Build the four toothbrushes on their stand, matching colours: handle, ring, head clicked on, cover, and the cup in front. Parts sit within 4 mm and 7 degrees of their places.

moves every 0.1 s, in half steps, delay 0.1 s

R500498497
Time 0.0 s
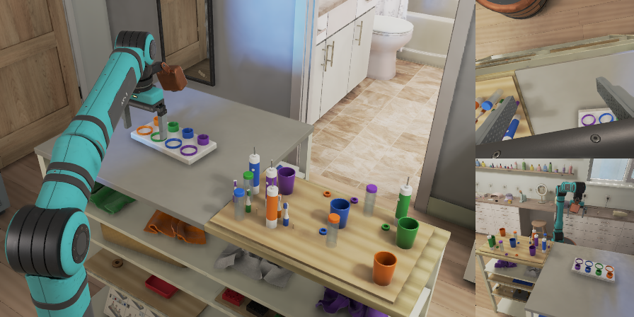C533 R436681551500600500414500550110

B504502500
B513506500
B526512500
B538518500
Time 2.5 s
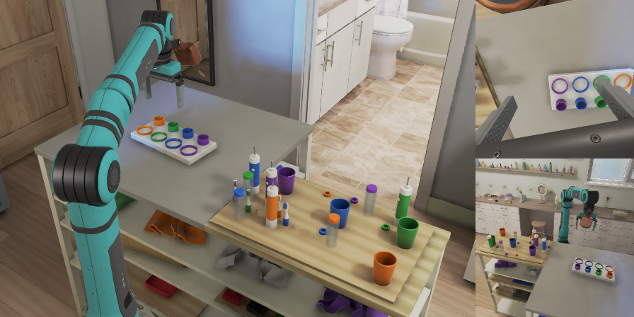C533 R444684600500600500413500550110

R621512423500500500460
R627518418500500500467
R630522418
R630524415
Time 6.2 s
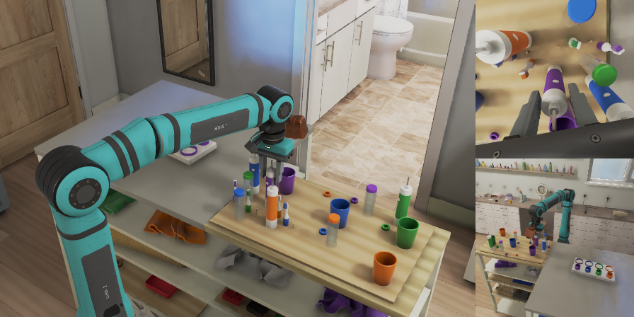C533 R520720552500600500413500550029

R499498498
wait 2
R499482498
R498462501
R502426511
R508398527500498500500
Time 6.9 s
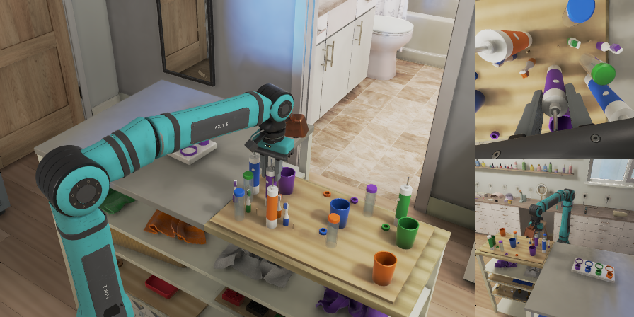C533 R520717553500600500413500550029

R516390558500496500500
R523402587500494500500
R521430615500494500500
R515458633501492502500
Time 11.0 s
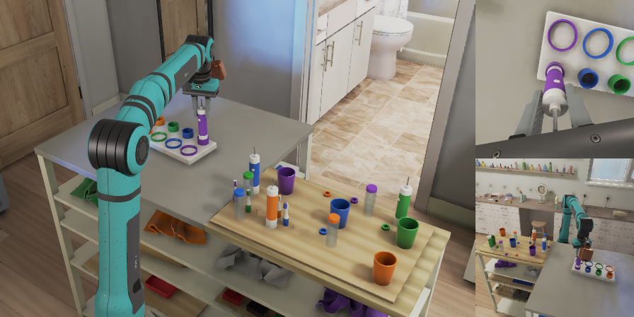C533 R466715636499600500403499524029

R500502497
hold
hold
R500498497500500500514
hold
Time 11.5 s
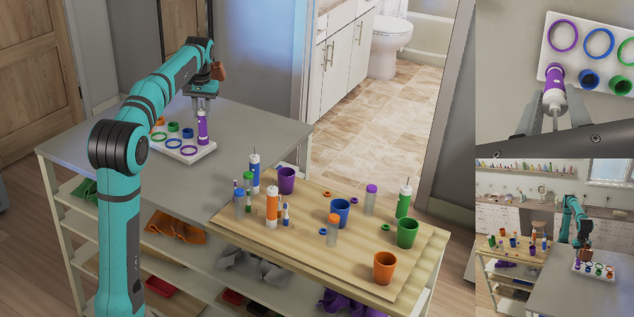C533 R466716635499600500403499524029

hold
hold
R500494497
R500482497
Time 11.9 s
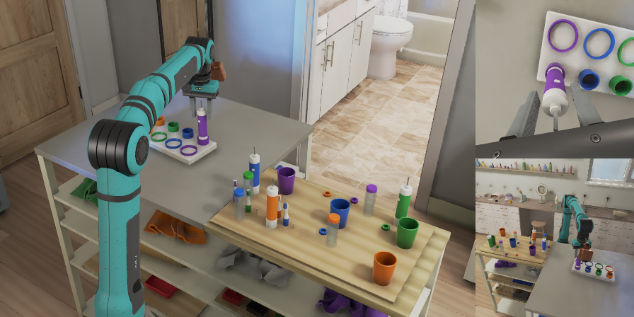C533 R466716635499600500403499524043

R501466492
R501446467
R501436438
R511438403
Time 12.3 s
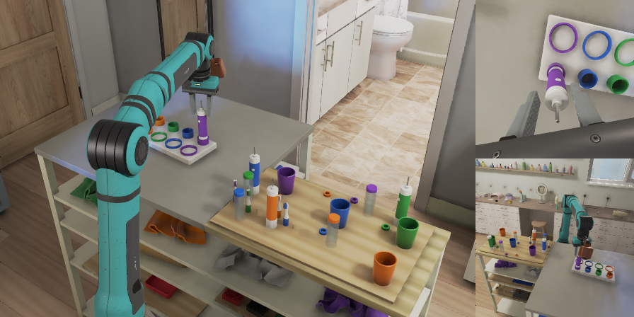C533 R466709632499600500403499524043

R522452380500500500505
R543466370
R558478369
R574484375
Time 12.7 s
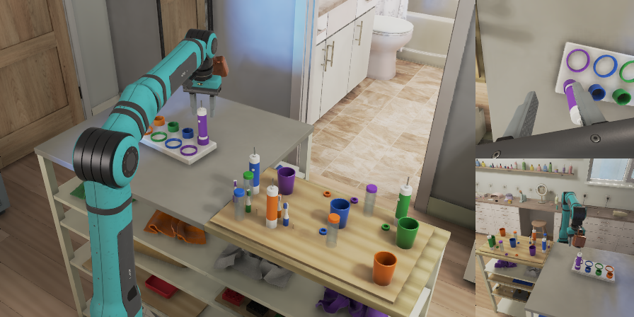C533 R470703615499600500403499524048

R585488381
R595490387
R602490392
R605492395500500497500
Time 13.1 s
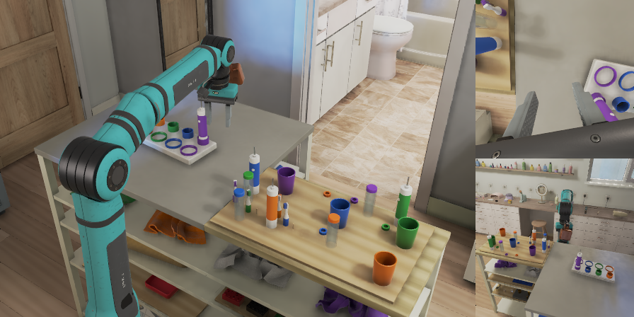C533 R484702597499600500403499524048

R605494395
R601496396
R593498400
R574502417
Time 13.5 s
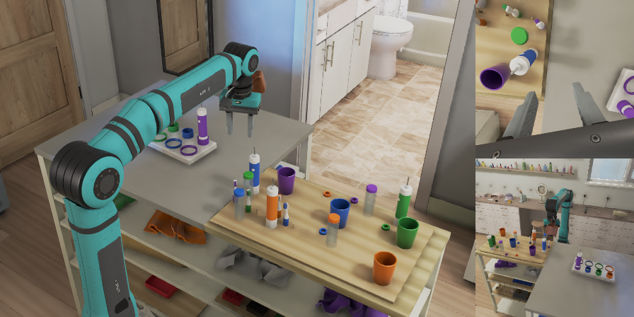C533 R500701580499600501403499524048

R551506437
R528506462
hold
R503500492
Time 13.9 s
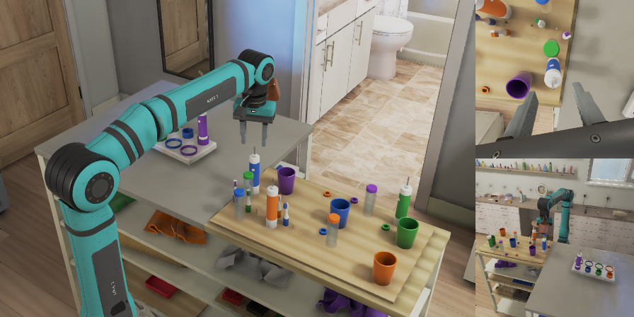C533 R509702570500600500403500524048

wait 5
R497498500
R496498501
hold
R497498500
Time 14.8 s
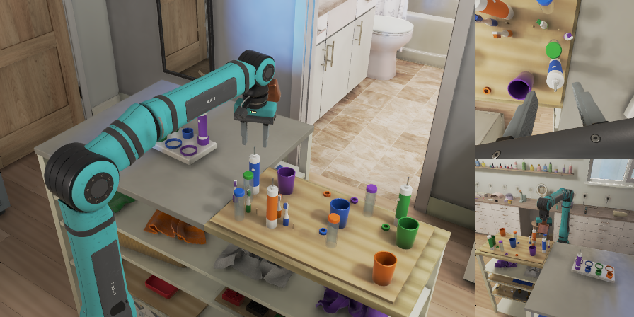C533 R509702570500600500403500524048

hold
hold
R499528498
R499560498
R499588498
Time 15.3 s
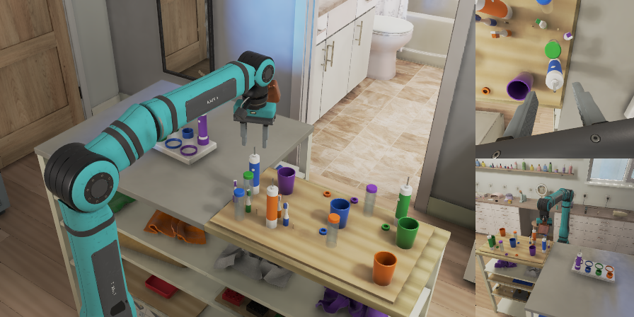C533 R509704570500600500403500524048

R499594498
R499574498
R499546498
R499520498
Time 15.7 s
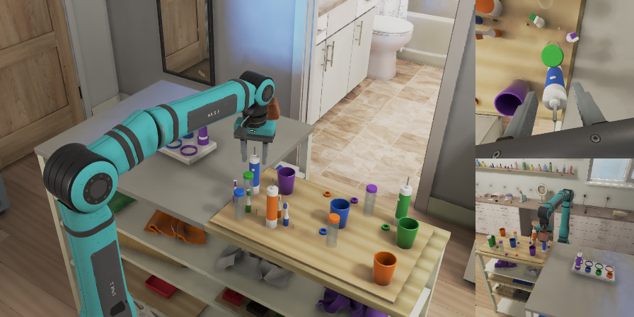C533 R509719570500600500403500524048

hold
hold
R499500498500500500476
hold
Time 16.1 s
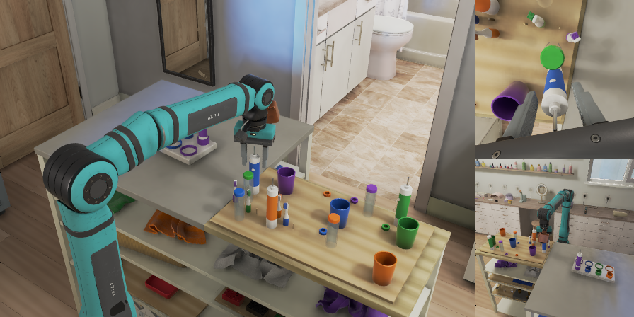C533 R509720570500600500403500524048

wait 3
R499498498500500500494
hold
hold
R496482501
R489466509500502500500
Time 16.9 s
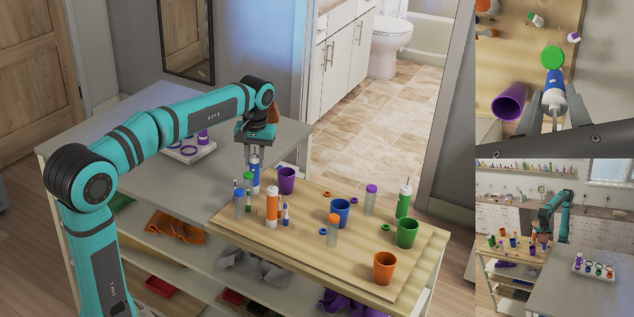C533 R509720570500600500403500524029

R466450535500506500500
R443446563500510500500
R421448585500514500500
R404456594500514500500
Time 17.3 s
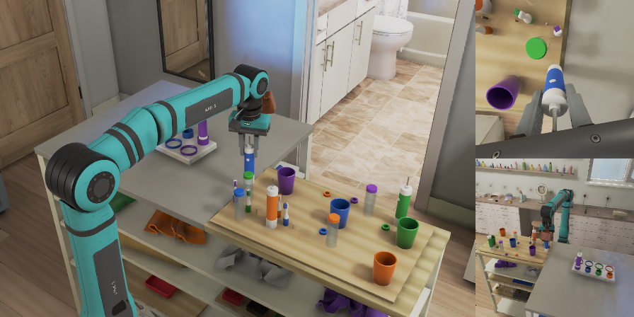C533 R504713576500600500404500527029

R394464598501516502500
R390472599501516502500
R388478600501516502500
R387482602500516500500
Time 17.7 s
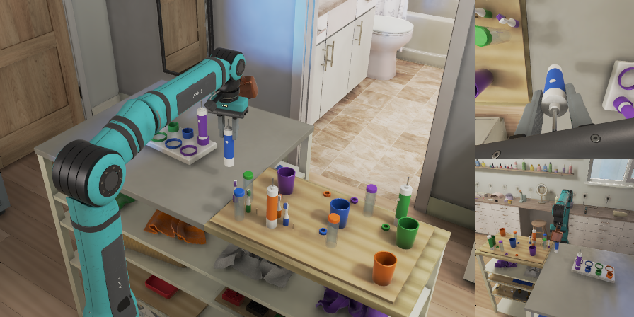C533 R488708592500600500406500535029

R388484603500518500500
R391486606501518502500
R398488611501518502500
R406490617501516502500
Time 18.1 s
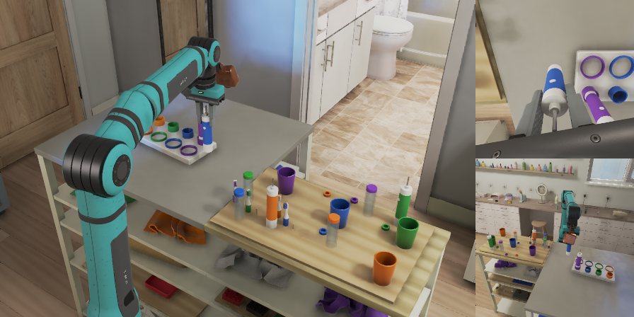C533 R468705611500600499411500545029

R415492625501516502500
R426496631501516502500
R440502632500516500500
R455508627500516500500
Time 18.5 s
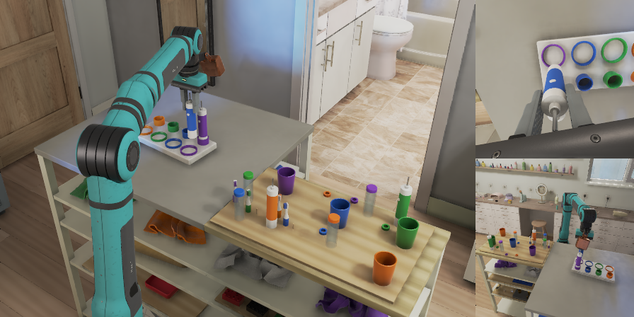C533 R456705632500600500415500553029

R470516603500512500500
R484520573503510500500
R493516538
R498506515
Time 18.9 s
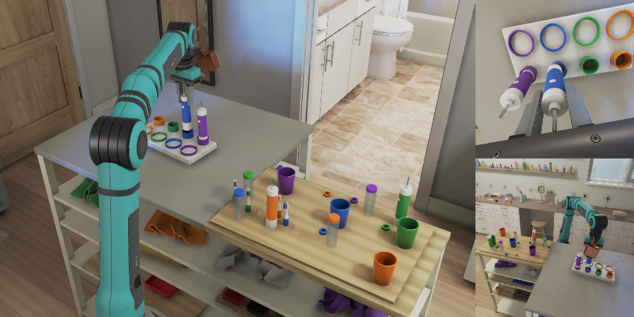C533 R452707646500600499418500558029

hold
hold
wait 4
R505496496
hold
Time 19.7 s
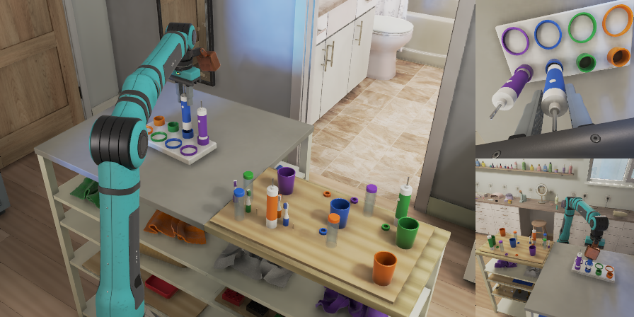C533 R452708647500600500419500559029

hold
hold
hold
R500502497
R499510496499502498500
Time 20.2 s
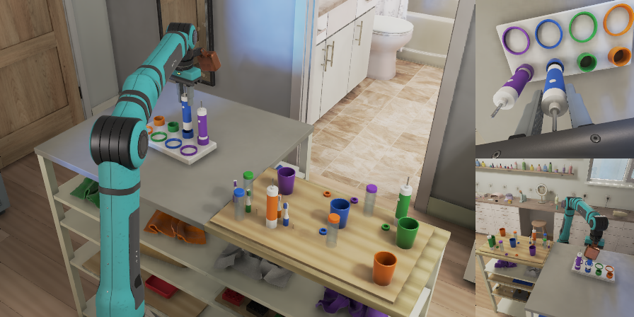C533 R452708647500600500419500559029

R499518496
R500524497
R500528497500502500500
R502528496
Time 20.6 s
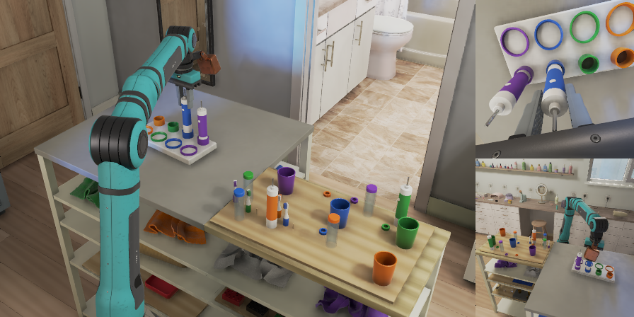C533 R452712647501600500419501559029

R502522496
R502514496
hold
hold
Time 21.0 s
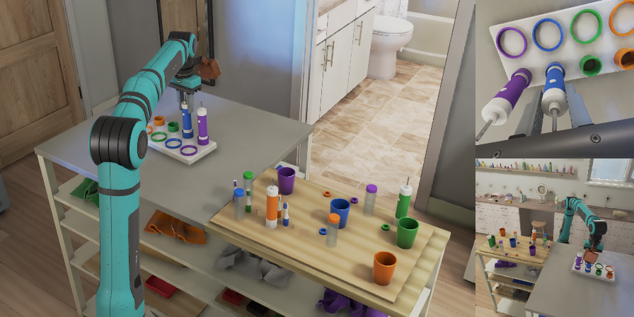C533 R452715647500600500420500560029

hold
hold
R500498497500500500513
hold
hold
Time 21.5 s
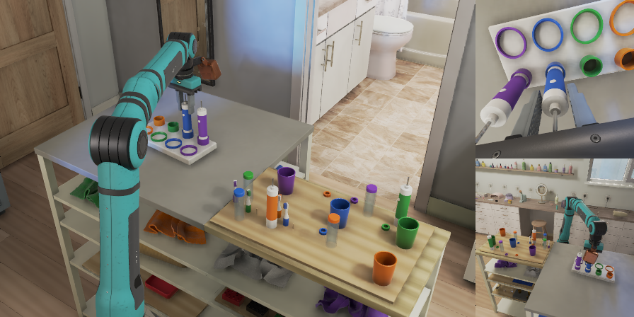C533 R452716647500600500420500560042

hold
R502494499
R502480499
R503460497
R508426491
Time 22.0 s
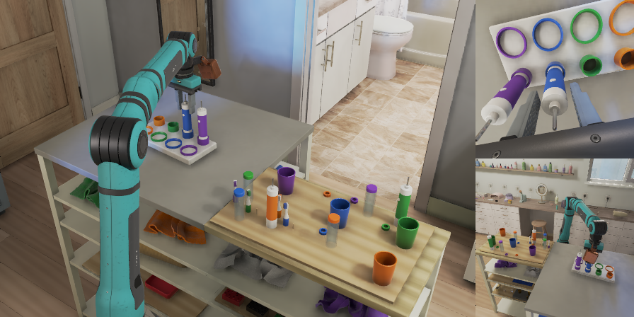C533 R452715647500600500420501560042

R518398484
R540388467
R564398449500502500500
R591430431500504500500
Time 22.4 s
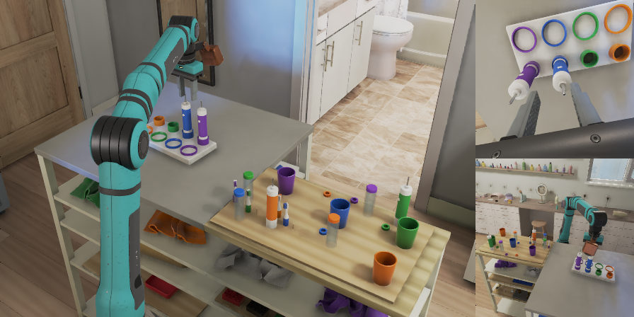C533 R456700644501600500420500560042

R609462418
R617486411500504500500
R620498409500504500505
R621500408500506500500
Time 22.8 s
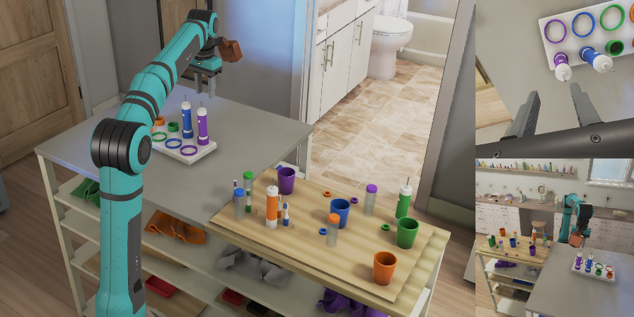C533 R472694632500600500421500561043

R621502408
R621502408499506498500
R621504408
R621502408499504498500
